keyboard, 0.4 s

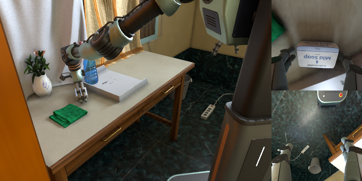R 553 427 1228, 0 100 0, -99 0 -13, 126, tips 0 -75 146, 12 74 147, -12 74 147. L -289 567 960, 10 99 3, -31 0 95, 118, tips 0 68 146, 12 -67 146, -12 -67 146. Camera 588, 0 50 87, 100 0 0

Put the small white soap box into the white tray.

L> x14 thumb 0 -6 0 index 0 8 0 middle 0 8 0
